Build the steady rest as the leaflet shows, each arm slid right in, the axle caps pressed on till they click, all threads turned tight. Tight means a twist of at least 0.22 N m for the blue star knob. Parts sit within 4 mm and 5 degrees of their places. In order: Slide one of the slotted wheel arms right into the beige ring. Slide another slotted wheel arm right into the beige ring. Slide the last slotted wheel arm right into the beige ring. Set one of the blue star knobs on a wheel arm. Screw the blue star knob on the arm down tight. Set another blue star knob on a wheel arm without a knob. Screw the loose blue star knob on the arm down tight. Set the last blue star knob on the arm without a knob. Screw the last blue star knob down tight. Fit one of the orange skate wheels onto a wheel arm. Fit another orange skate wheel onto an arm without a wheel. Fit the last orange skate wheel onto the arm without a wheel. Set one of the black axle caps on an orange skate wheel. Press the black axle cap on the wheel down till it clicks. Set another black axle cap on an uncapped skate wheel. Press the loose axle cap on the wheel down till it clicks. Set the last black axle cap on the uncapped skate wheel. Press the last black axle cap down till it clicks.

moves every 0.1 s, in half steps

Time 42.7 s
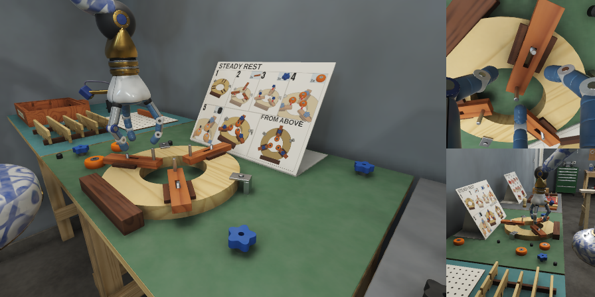C521 R451544383503600501546497589062t500461647i534520647m467519646e398430346

R557466433505552491500t500501500
R561482431507556491500
R559492433507556491500
R557498435507554491500
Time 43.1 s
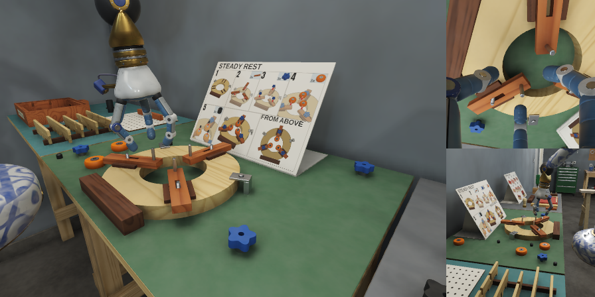C521 R464541369511599503577490563061t500462647i534519647m467519646e396429341

R557500435509554491500
R555498436511554490500
R556498438511556490500
R554500440511554490500
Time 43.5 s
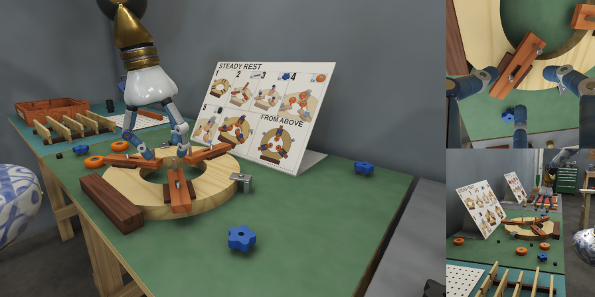C521 R476540355519598505595481526061t500462647i534519647m467519646e399430339

R554502440513554492500
R555500436515554492500
R555500436517552492500i499500500m501500500
R556500438517552492500
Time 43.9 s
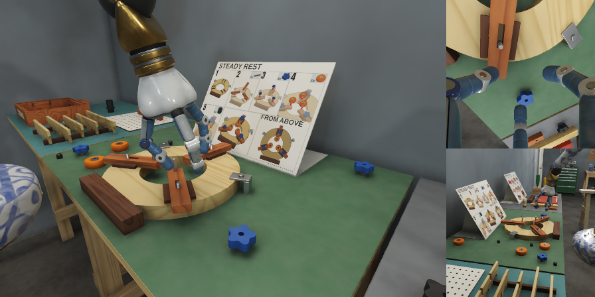C521 R488541341526596508596475486060t500462647i533519647m467519646e404431337

R559500435519552491500
R561504433519552493500
R563512432521552493500
R562532441521548493500
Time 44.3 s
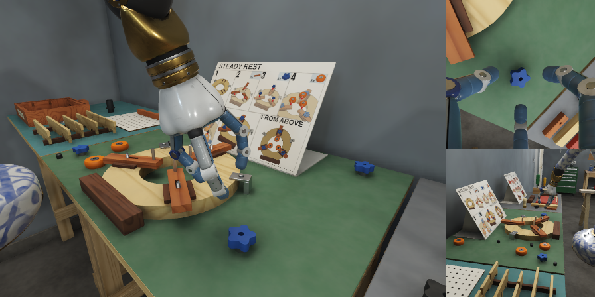C521 R501543327534593510581476447060t500462647i533519647m467519646e413435334

R556548452519544493500
R540552470515534494500
R523544489509522495500
R508526499506512497500
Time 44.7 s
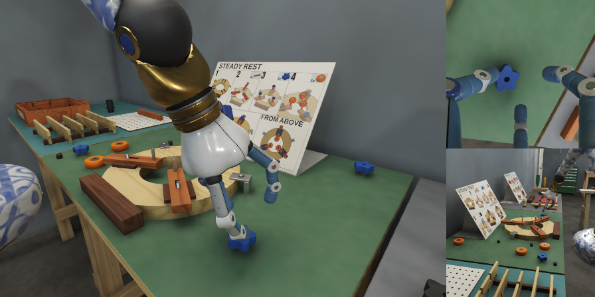C521 R509553321539591510566480428060t500462647i533519647m467519646e423441330

hold
hold
hold
hold
hold
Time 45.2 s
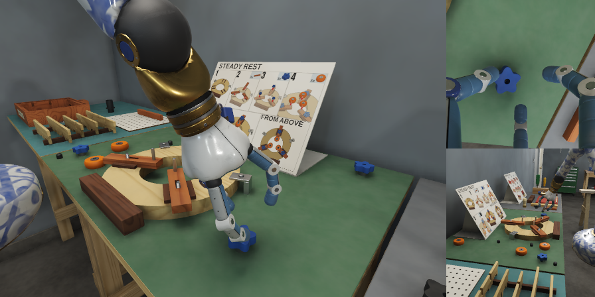C521 R509553322540591511566480427060t500462647i533519647m467519646e424441330

R504516501
R508532501
R510540501498500498500
R508538501t500502500i498499500m502499500
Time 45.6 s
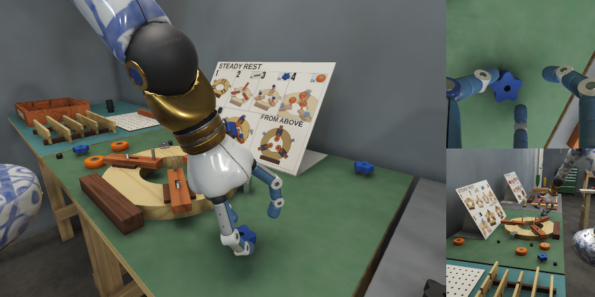C521 R510560322540591510566479428060t500462647i533519647m467519646e427444329

R504526501t500504499i495497498m504497499
R502512500t500502500i498498500m501499500
Rt500502500i498499500m501499500
R498500500t500504499i496497499m504498499
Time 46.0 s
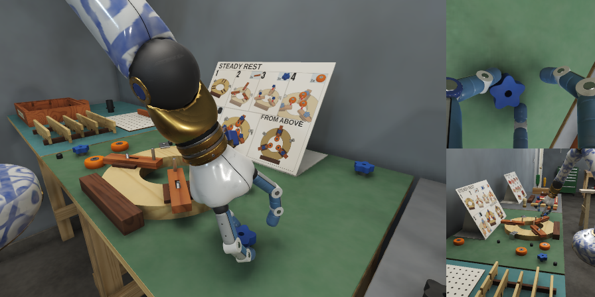C521 R511562322540591510566479428054t500465647i530517647m469517646e429446328

R496502501t500504500i497498500m504498500
Rt500503499i496498499
Rt500500501i500500501m500500501
Rt500501500i498499500m501499500
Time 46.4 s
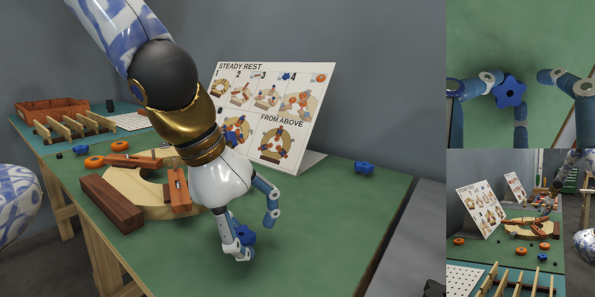C521 R510563322540591510566479428047t500468646i527515646m472516646e429446328

Rt500504500i495497499m505497499
Rt500505499
Ri495497499m505497499
Rt500505499i497498499m505496499
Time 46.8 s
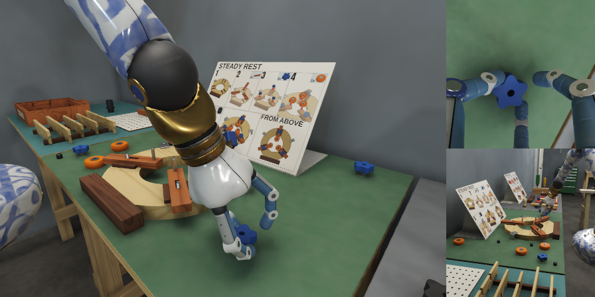C521 R510563322540591510566479428040t500470646i522512645m475516646e429446328

hold
Ri498499500m504495499
Rm504494498
R498486500
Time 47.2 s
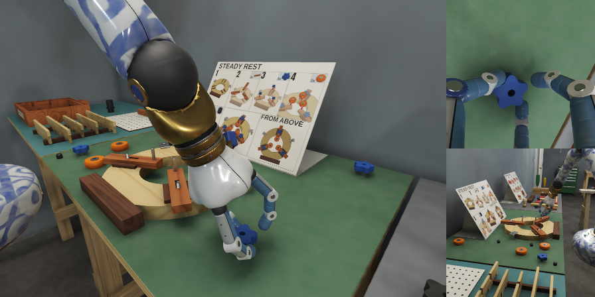C521 R510562322540591510566479428038t500471646i520511645m475516647e429446328

R497462505500498500500
R495438519500496502500
R492422542500494502500
R487426566500492502500
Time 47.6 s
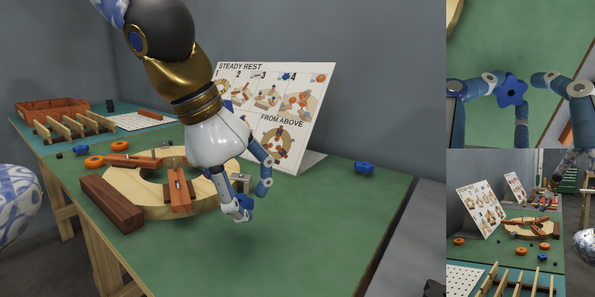C521 R509549328540591511568479430038t500471646i519511645m475516646e423441332

R482442587500490502500
R482462600498490502500
R481476606498490502500
R479488610500488502500
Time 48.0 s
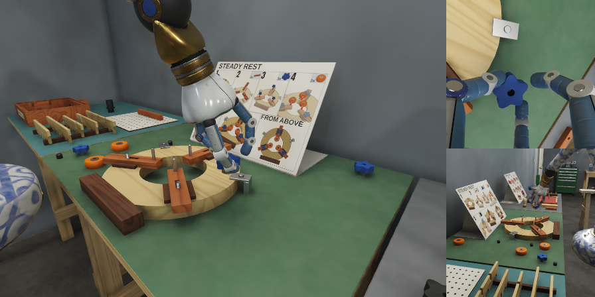C521 R506541347538592513573479435038t500471646i519511645m475516646e415436341

R481496610500488500500
R481500610500488500500
R479500610500488502500
R479498610500488502500
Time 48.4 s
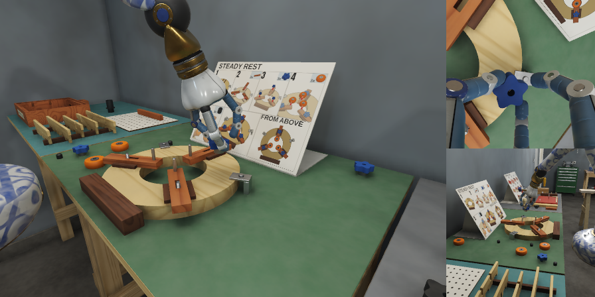C521 R501541374536592517579480442038t500471646i519511645m475516646e412437350

R479500610500490500500m503493499
R481502610500490500500
R481502608500490500500
R482512589500492500500
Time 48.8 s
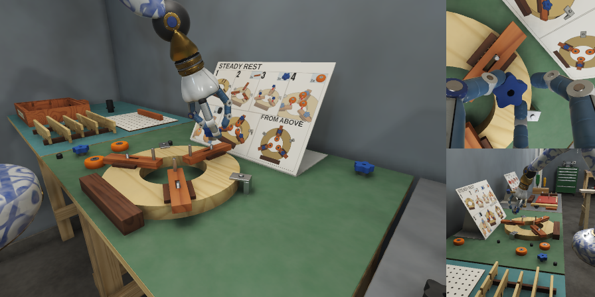C521 R497541397535592519583479448038t500471647i519511645m474515647e410439360

R488530560502494500500
R495532533502496500500
hold
R498502502
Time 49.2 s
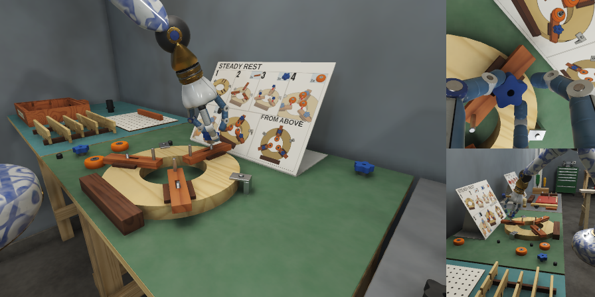C521 R496546403534592520584480450038t500471647i519511645m474515647e412442364

hold
hold
R502504500498500498500
R502506502495500497500
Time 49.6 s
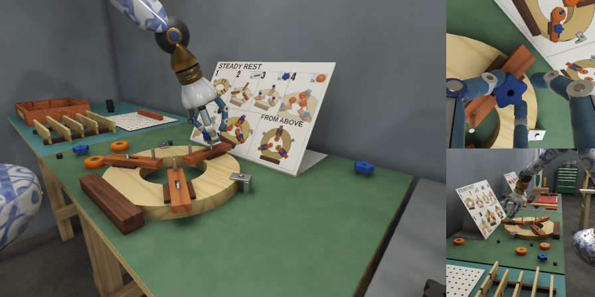C521 R496547403535592519584478450038t500471647i519511645m474515647e412442365

R502510502495500497500
R500512500m505494498
R500514498
R500512500
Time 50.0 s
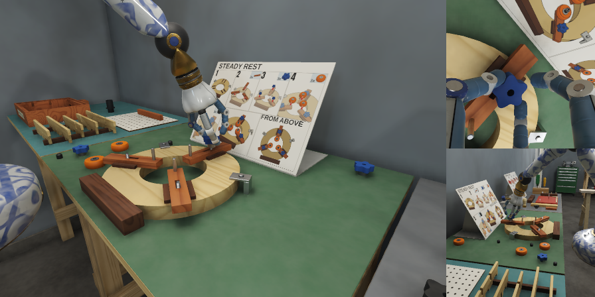C521 R496550403536592518584477451038t500471647i519511645m474515647e412443366

R500506500
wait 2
Rt500502500m503497499
Rt500500501m500500501
Rt500499500i501501500m499500500
Rt500498500i502501500m498501500
Rt500498499i503502500m498501499
Rt500497499i503502500m497501499
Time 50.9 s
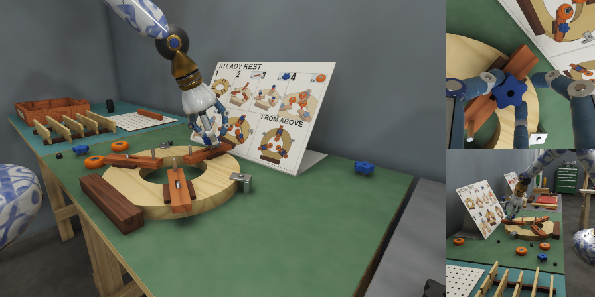C521 R496550403536592518584477450041t500469647i520512645m473516647e413444367

Rt500493500i508505501m495502500
R500500500t500493500i508505501m496502500
Rt500496500i507504501m498501500
Rt500501500i505502501
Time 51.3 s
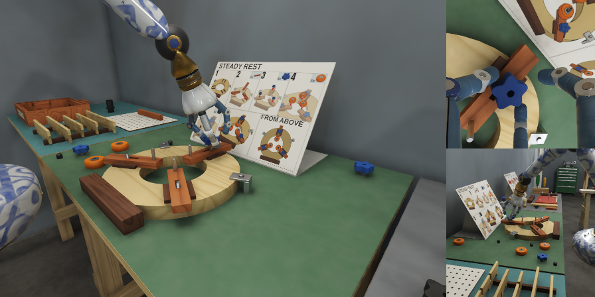C521 R496550403536592518584477450055t500462646i528517646m469518647e413444367

R500498500499504506500t500502500
R498498498498512514500
R496500499497522523500i501501500m499500500
R496500499494530531500
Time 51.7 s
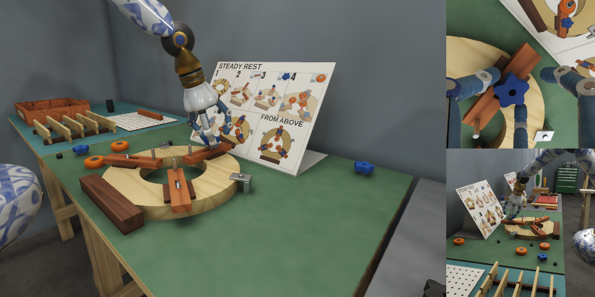C521 R496550403529595514581484443056t500464646i531517647m469518647e414446369

R496498501493532533500
R496500499491534534500
R496500499490532530500t500499500i501500500
R496500499489526524500
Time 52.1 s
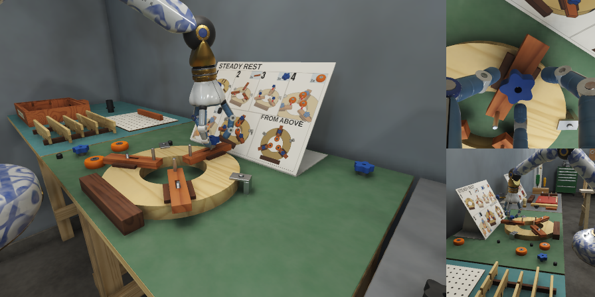C521 R494550402508600503567498426057t500464646i531518647m468518647e419453374

R498500498492518517500
hold
hold
hold
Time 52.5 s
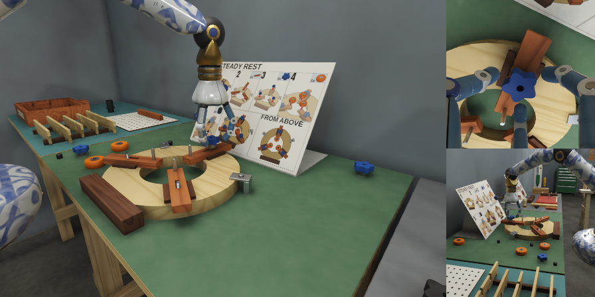C521 R494550402500600500561500420057t500463646i532518647m468518647e422457376

R508498497500502498500
R513498492
R514500486
R514502486
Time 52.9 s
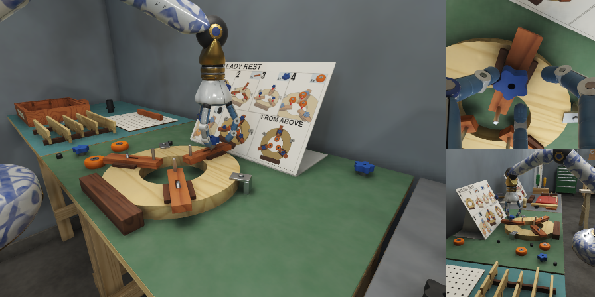C521 R496550400501600500560499420058t500463646i532518647m468518647e423457375

R527500494
R542500498
R548500483
R539500462t500504500
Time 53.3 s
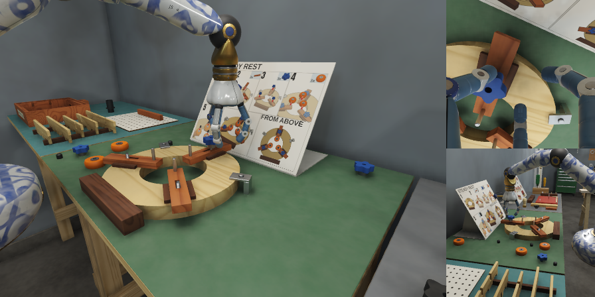C521 R504550398500600500560499420060t500459647i532518647m468518647e428462375

R510500446
R480502442500500498500t500507499
R452500464
R441500494
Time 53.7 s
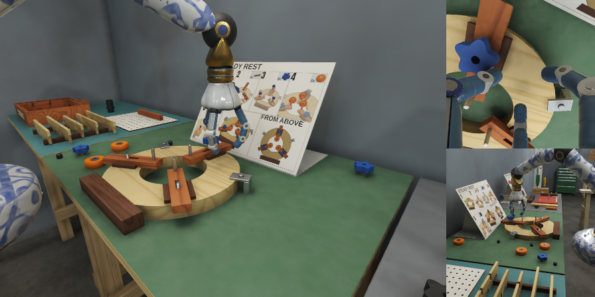C521 R499550389502600500559499420055t500468646i532518647m468518647e426456371

R451500525
R470500547t500496501
R498500555t500494501
R524500555t500490502
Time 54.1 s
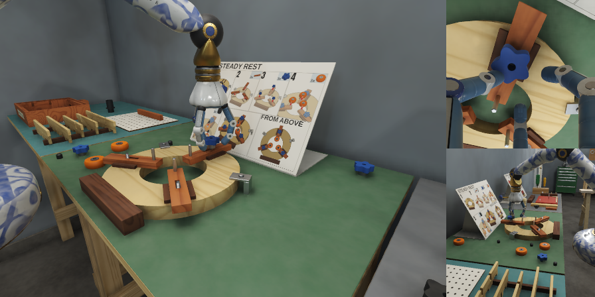C521 R494550397501600500560499420056t500465646i532518647m468518647e421454373

R550502541t500491502
R558504508
R549498475
R534498455t500503500
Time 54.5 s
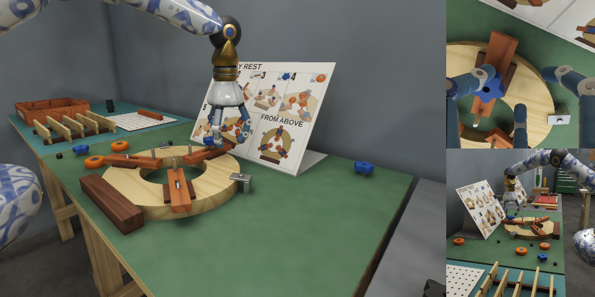C521 R504551398501600500560499420062t500456648i532518647m468518647e429462375

R505500447t500505499
R474502445t500508499
R447500467t500505499
R439500499
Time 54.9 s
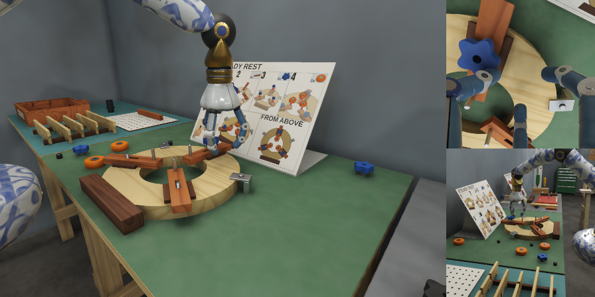C521 R498551389502600500559499419056t500466646i532518647m468518647e426456371

R454500529
R475500548t500497500
R504500554t500495501
R530500554t500492502
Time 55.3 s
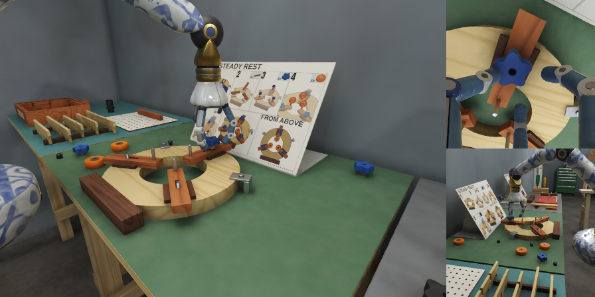C521 R494551398501600500560499420057t500463646i532518647m468518647e422455373

R551502529t500496501
R554500498
R546498471
R532500453
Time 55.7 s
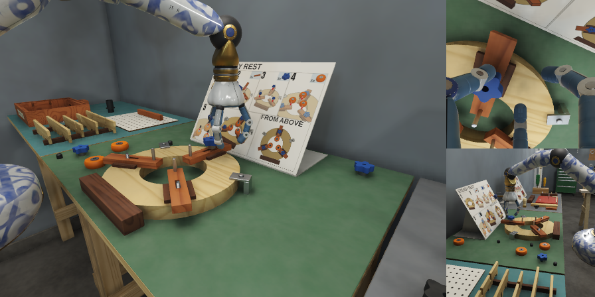C521 R504551398501600500560499420061t500458647i532518647m468518647e429462374

R500502443t500505499
R468502446t500507499
R444500476t500504500
R440500506t500502500
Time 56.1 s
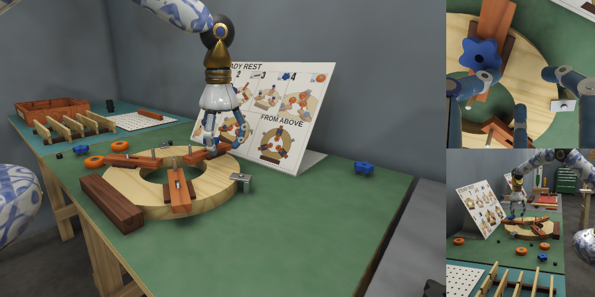C521 R498551389502600500559499420055t500466646i532518647m468518647e425455371

R456500534
R479500549t500497500
R508500553t500494501
R536500551t500491502
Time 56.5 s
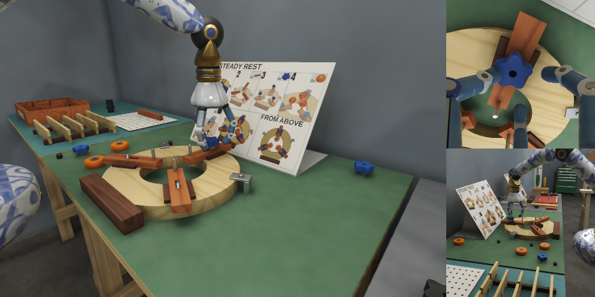C521 R495551398501600500560499420057t500463646i532518647m468518647e422455374

R554502525t500495501
R556500494
R544500467t500501500
R527500450t500504499
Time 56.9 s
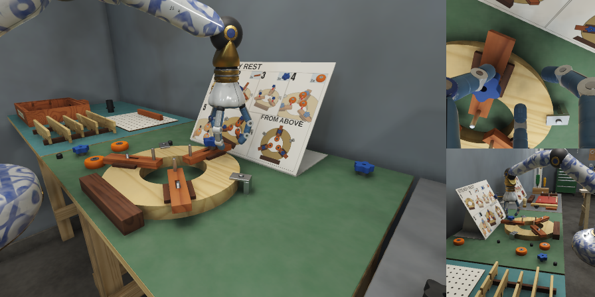C521 R505551397501600500560499420062t500457648i532518647m468518647e429462374

R494500444t500505499
R460500449t500507499
R443500480t500503500
R443500512
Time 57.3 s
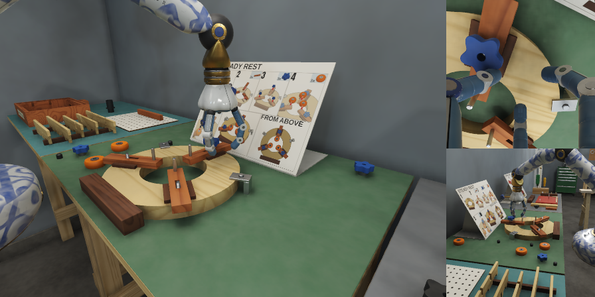C521 R497551389502600500559499420055t500466646i532518647m468518647e425455370

R461500538
R483500551t500496501
R514500553
R537500549t500491502
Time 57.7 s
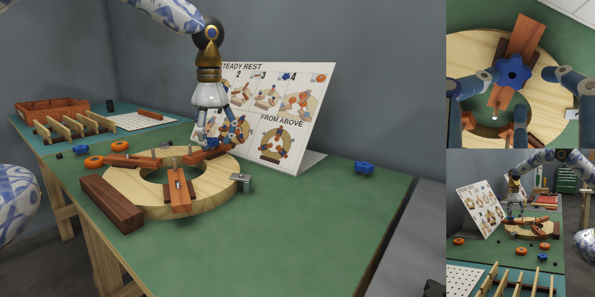C521 R494551397501600500560499420057t500464647i532518647m468518647e422455374

R531504532
R509500521t500500499i498499500m502499500
R490500514t500507498i494497498m506497498
R482504505t500513497i487493496m513493496
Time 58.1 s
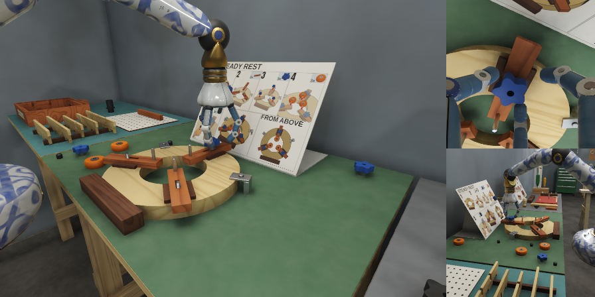C521 R497552403501600500560499420056t500463646i531517646m470517646e424459376

R482506499t500501500i499500500m501500500
R482504499t500500501i499500501m501499501
R488504500i505503502m495503502
hold
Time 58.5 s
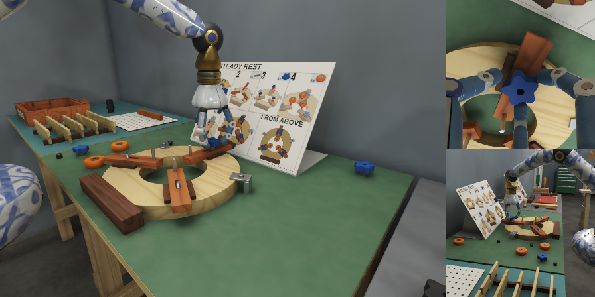C521 R494553402502600500560499420048t500467646i527516646m473516646e422457376

hold
Rt500502500i498499500m502499500
Rt500508500i493496500m507496500
Rt500502500i498499500m502499500
Rt500508498i490494497m510494497
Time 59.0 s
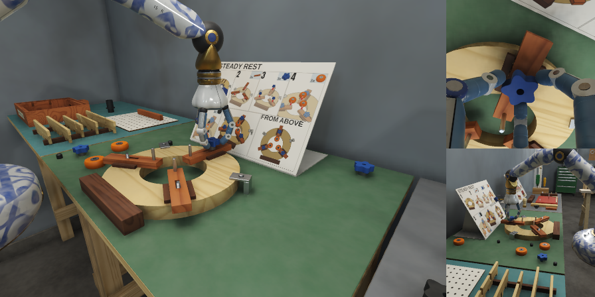C521 R494553402502600500560499420041t500472646i525514646m476514646e422457376

Rt500513495i483490492m517490492
Rt500518492i477487488m522487488
R498498500500504500500
R498498500500532502500t500517493i477487488m517487491
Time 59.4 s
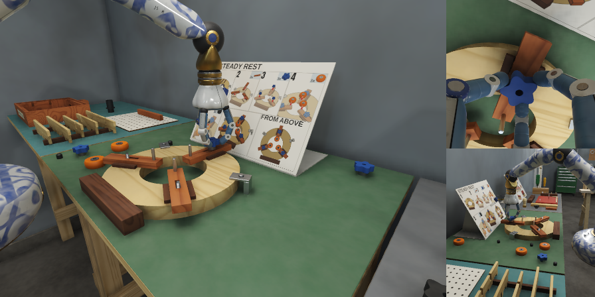C521 R494553402502600500559499419032t500475645i523512645m482513644e422457376

R498498500500560502500
R494498501498574502500i476490489m517486491
R494498501498578500500t500513495m516485490
R496498501500578500500e487510524
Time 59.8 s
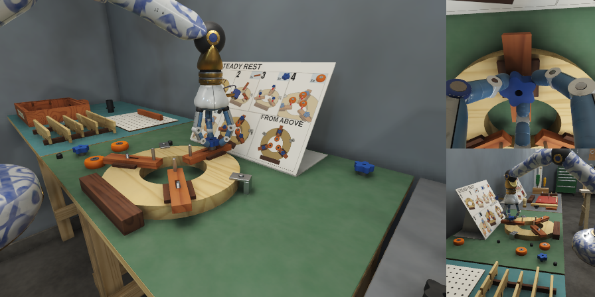C521 R494553402501600499514499401030t500478644i523510645m483514644e421459379

R496498503500578502500i475491488m515484490
R497500505498578502500
R497500505498580500500i474492487m515483490
R497500505500580500500
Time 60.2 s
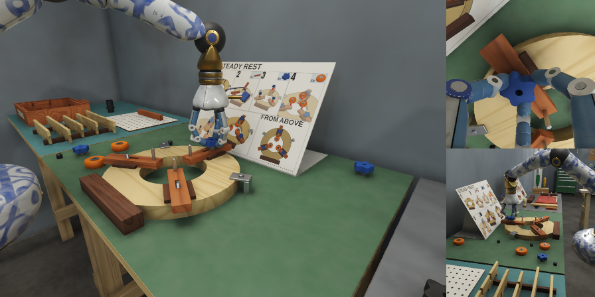C521 R494553402501600498458499409030t500478645i523510646m485514644e419461383

R499500504500574502500i474494488m512481490
R499500504500548502500i472495487m510480490
Ri471497487m508478491
R501498504500508500500
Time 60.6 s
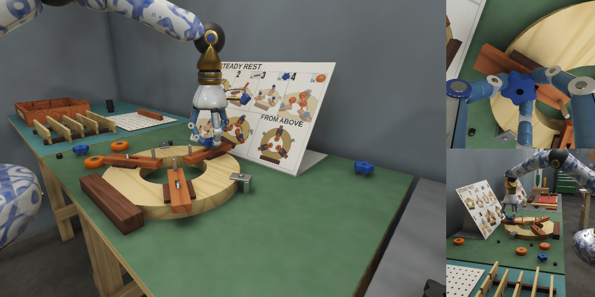C521 R494553402500600499431499428030t500478645i525509646m487516644e418462385

Ri470497487m506477491
hold
Rt501510496i478493490m507483493
Rt500504499i493498498m502495499
Rt500499500i501499500m499500500
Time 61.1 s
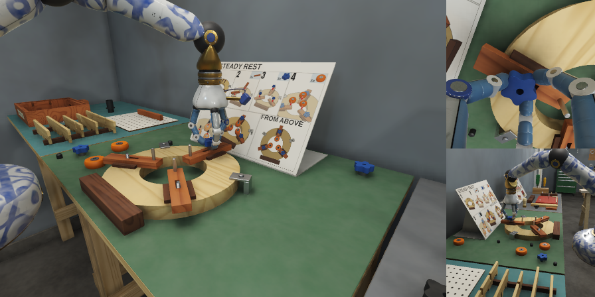C521 R493553402500600499430499428031t500478645i525511646m487517644e418462385

Rt500499500i501500500m499500500
Rt500498500i501500500m497500500
Rt500497500i501500500
Rt500493500i504502499m491501500
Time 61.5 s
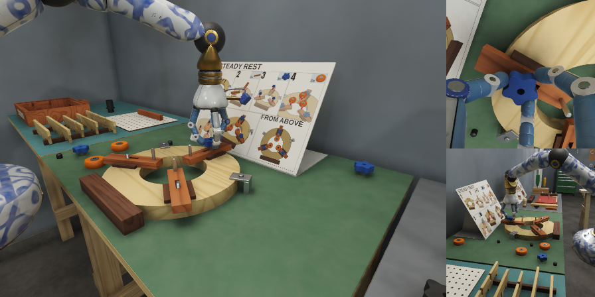C521 R494553402500600499429499429036t500475645i527512646m486519644e418463385

Rt500489501i506505500m486503502
Rt500491501i505506500m483503502
Rt500495501i501504501m484498502
Rm493497501
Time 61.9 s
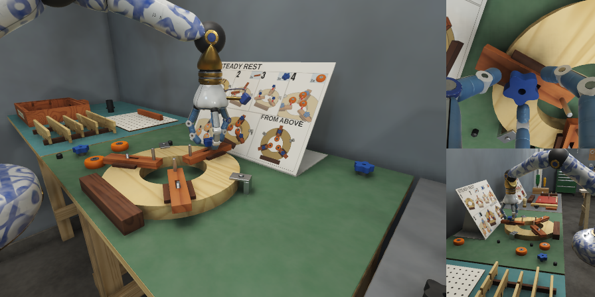C521 R494553403500600499429499430056t500465646i532517646m469520646e418463385

Rm499497500
hold
Rm502499500
hold
R498498500500498500500
R488482502500496500500
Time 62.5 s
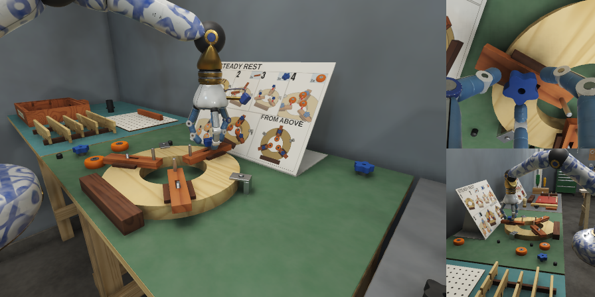C521 R493552402500600499429499429054t500465646i531517647m470518646e418463385

R474466504500490500500
R445468512504472497500
R420482518506454497500
R408492519506444497500
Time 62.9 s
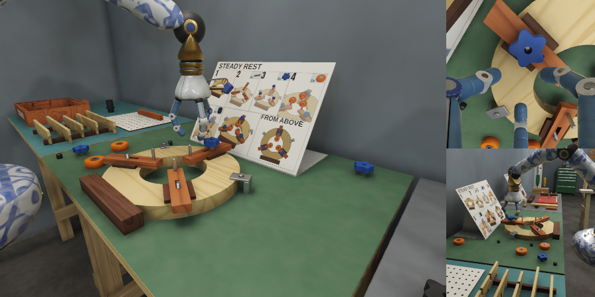C521 R483547405502600501444502417054t500465646i531517647m470518646e409453383

R409498517503442495500t500499500i501501500m499500500
R413500516503442495500
R416500518505442495500
R422498517505442495500
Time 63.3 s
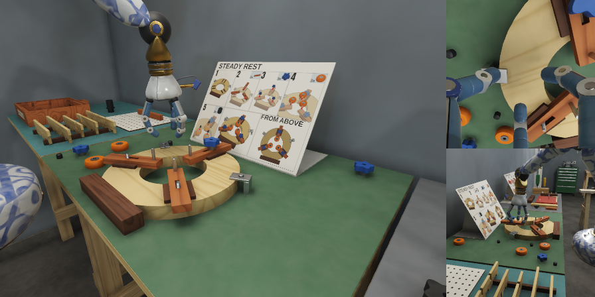C521 R462547409504600507490507401056t500464646i531518647m469518646e397443376

R423498515503442493500
R423500515503442492500
R425500515503442492500
R427500514503442492500
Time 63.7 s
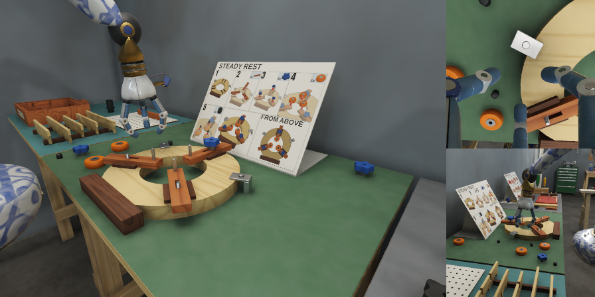C521 R446547413507599511533508406056t500464646i531518647m469518646e389436368

R427500514503442492500t500499500m499501500
R425500515503442492500
R425500515503442492500
R427500514503442490500
